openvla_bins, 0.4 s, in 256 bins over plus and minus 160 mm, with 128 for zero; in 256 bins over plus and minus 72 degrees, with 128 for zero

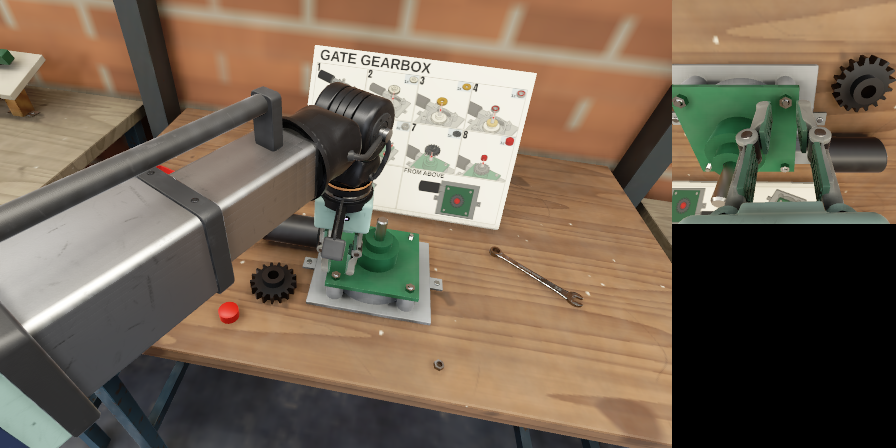R 4 56 569, -7 74 67, -99 -13 4, 23. Base. Camera 512, 6 -73 -68

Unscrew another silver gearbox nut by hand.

127 128 128 128 128 128 62 128 128 128
